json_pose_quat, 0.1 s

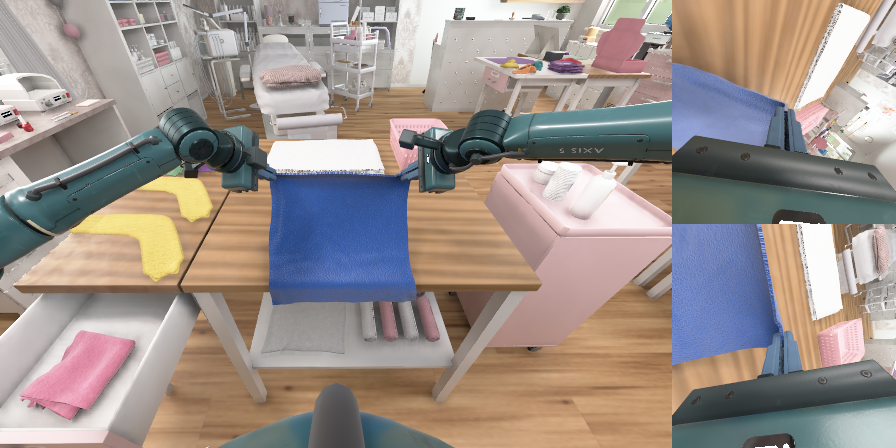R 635 -156 982, 67 30 -68, 71 1 71, 3. L 632 146 985, 66 -32 -68, 72 1 70, 3. Base. Head 0 40. Camera 114 0 1279, 77 0 -64, 0 -100 0
{"right": {"position": [0.635, -0.156, 0.982], "rotation": [0.170, 0.603, 0.689, 0.364], "gripper": 0.003}, "left": {"position": [0.632, 0.146, 0.985], "rotation": [0.373, 0.685, 0.606, 0.154], "gripper": 0.003}, "base": [0.000, 0.000, 0.000], "head": [0.002, 0.700]}

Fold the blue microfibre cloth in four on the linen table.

{"right": {"position": [0.661, -0.157, 0.967], "rotation": [0.167, 0.605, 0.690, 0.362], "gripper": 0.000}, "left": {"position": [0.658, 0.146, 0.969], "rotation": [0.370, 0.686, 0.608, 0.151], "gripper": 0.000}}
